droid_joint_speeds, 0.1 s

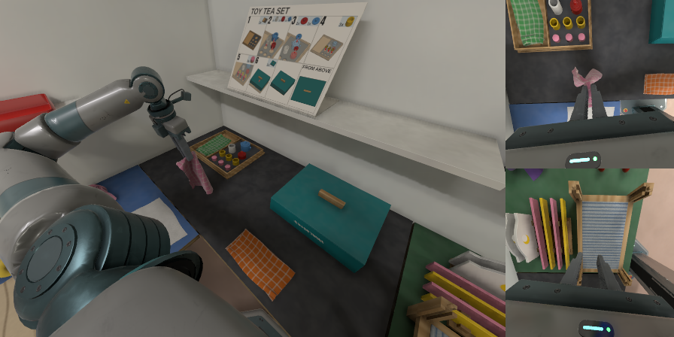R joints 111 79 -98 134 -77 95 -22, 392 -389 981, 0 3 -100, -98 21 1, 36. L joints 115 102 -95 128 -86 100 28, 360 547 994, 17 0 -99, 2 -100 0, 9. Torso joints 647. Base. Head 38 42. Camera 118 52 1379, 58 46 -67, 62 -79 0

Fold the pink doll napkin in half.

[0.00, 0.00, 0.00, 0.00, 0.00, 0.00, 0.00, 0.72, -0.06, -0.09, 0.07, -0.20, -0.13, 0.08, 0.44, 0.94, 0.000, 0.000, 0.000, 0.00, 0.00, 0.00]
